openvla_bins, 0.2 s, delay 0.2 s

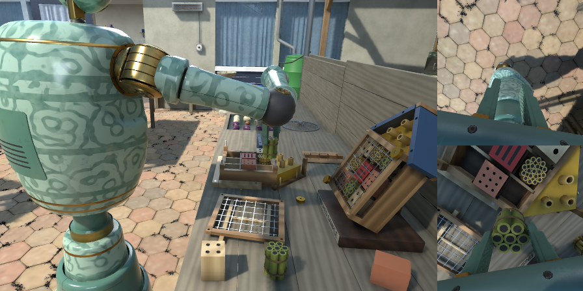R 184 -23 1035, -1 94 33, 73 -22 65, 50. L -488 -96 1287, -1 94 34, 100 1 0, 29. Base. Camera 514, 1 -94 -34

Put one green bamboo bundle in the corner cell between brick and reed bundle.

127 137 134 129 129 127 98 128 128 128 128 128 128 68 128 128 128
